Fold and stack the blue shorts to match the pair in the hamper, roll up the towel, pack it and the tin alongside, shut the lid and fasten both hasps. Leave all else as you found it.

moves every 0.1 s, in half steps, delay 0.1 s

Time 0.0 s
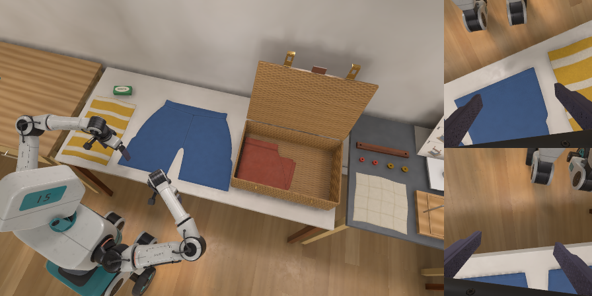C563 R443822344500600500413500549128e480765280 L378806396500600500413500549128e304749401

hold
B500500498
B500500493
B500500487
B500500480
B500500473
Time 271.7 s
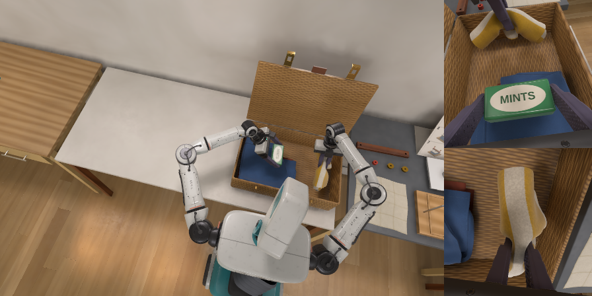C563 R636813381510597476596484476020e652745325 L582805393564575485477500403109e470756370

R502532501 L506504500
hold
hold
hold
hold
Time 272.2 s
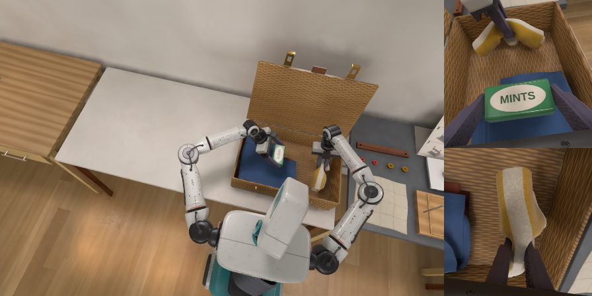C563 R637818381511596474596483476020e652748327 L583806393564575484475500403109e472757371

hold
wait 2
L498500501
hold
R499500498499502498500
hold
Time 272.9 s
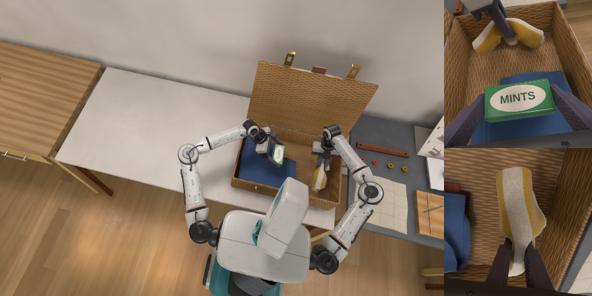C563 R637818381511596474596483476020e652748327 L583806393564575484476500403109e472757371

hold
hold
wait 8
R508518500495500497500
R516534500493500496500
R520538499492500494500
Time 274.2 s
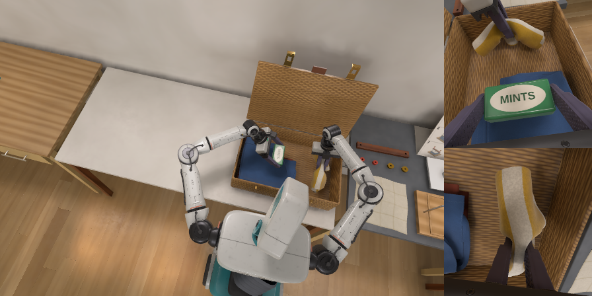C563 R637820381511596473595482475020e651749327 L583806393564575484476500403109e472757371

R520532499492502494500
R520524499
R522518498497500497500
R524514498
R523514500497500497500
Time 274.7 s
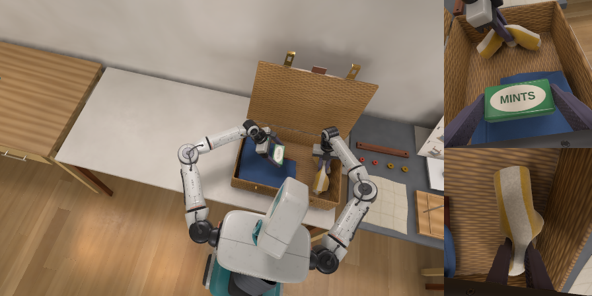C563 R643828380515593467594477476020e650754330 L583806393564575484475500403109e472757371

R522512498497500495500
R520512497e498500501
R518514497
R517516495499500498500
R517518493499500496500
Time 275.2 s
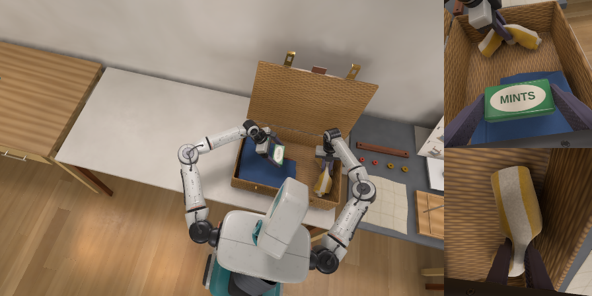C563 R649832380517592465594474476020e650755330 L583806393564575484476500403109e472757371

R515518494
R511516495
R507516496499500498500
R501518498
R498518499
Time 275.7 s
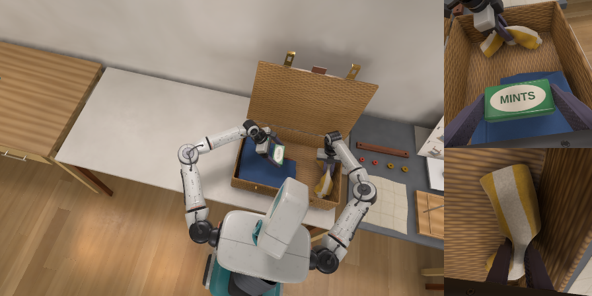C563 R652836379518592465593473476020e652757330 L583806393564575484476500403109e472757371

R493518498
R491518496
R487520497
R485518500
R490510501
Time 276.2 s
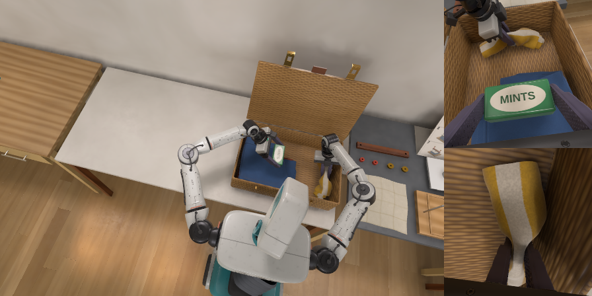C563 R650842378518592465593472476020e652760330 L583806393564575484476500403109e472757371

R496504499
hold
R500502500
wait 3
R500500506504500501500
R497500513508498500500
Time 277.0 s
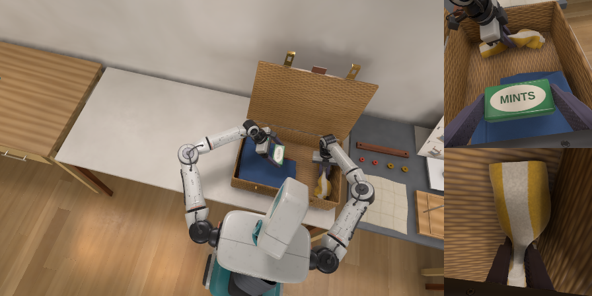C563 R649843378518592465593472476020e651760331 L583806393564575484476500403109e472757371

R498500515508498500500
R497500513508498500500
R497498513508498500500
R498498515508498500500
R498498515508498500500
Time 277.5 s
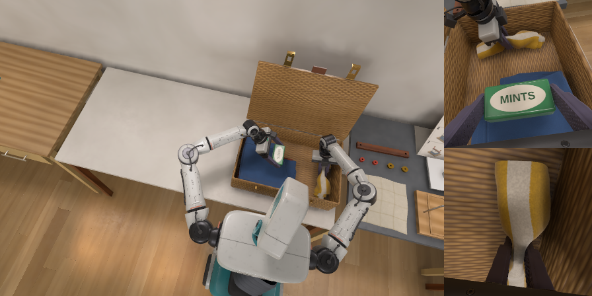C563 R648842382519594473594474476020e652759330 L583806393564575484475500403109e472757371

R497500513508498500500
hold
R499500502
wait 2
R498500501501500502505
R498498501501500502530
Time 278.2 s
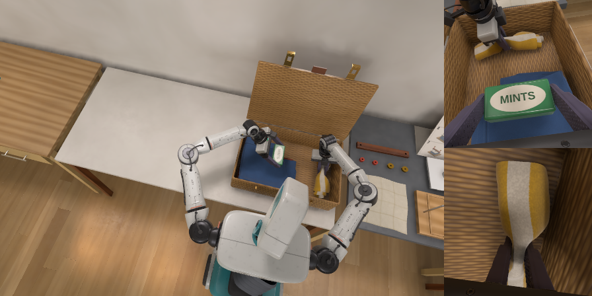C563 R647842384519595477594476476020e653758329 L583806393564575484476500403109e472757371

R498498501501500502500
R496496501501500502531
R496496501501500502500
R498496501501500502512
R500498500501500504500
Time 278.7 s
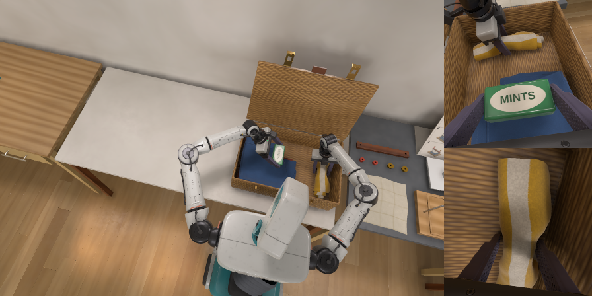C563 R647841384517596477594478476072e653758329 L583806393564575484476500403109e472757371

R500498500
hold
R498498501
hold
R500496500
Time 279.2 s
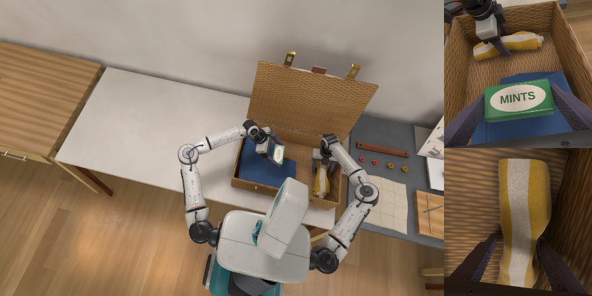C563 R646841384515596478595479476074e654758328 L583806393564575484476500403109e472757371

R500492500502500501500
R498486501503500503500
R498478501503500503500
R497472503503500503500
R493464504503500505500
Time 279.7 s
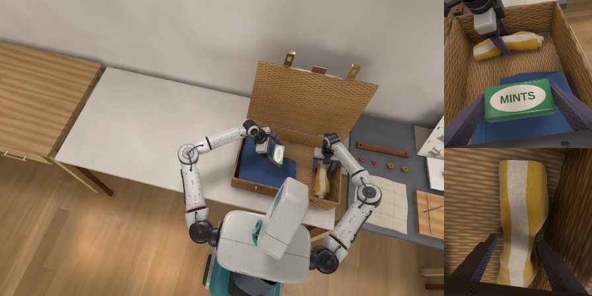C563 R646837385514597480595482475074e655756327 L583806393564575484475500403109e472757371

R493456504503498505500
R493450506503498503500
R493452506503500503500
R495468503
hold
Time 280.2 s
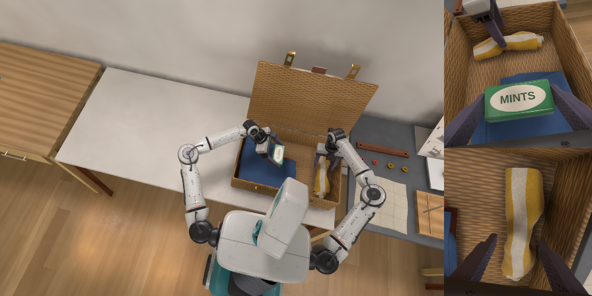C563 R644825386510598483596486475074e655751325 L583806393564575484476500403109e472757371

hold
hold
hold
R499468496506500500497 L502500499
R500438492511498501500e516462467 L506500498
R503428487513498503500 L509502495
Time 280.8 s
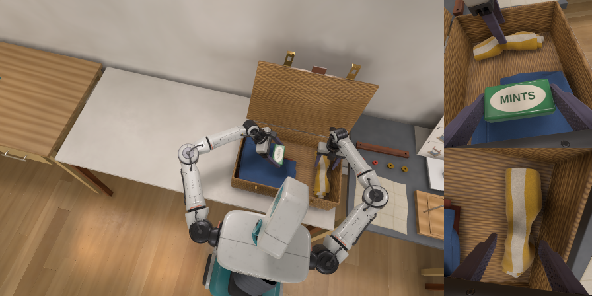C563 R644820385510599486596487475072e656750323 L583806393564575484475500403109e472757371

R506436484513500503497 L512504497
R507446481511500503500 L514506496
R509454479511498503497 L515504496
R517462473513498503500 L521506494
R528470466513500503497 L527508491
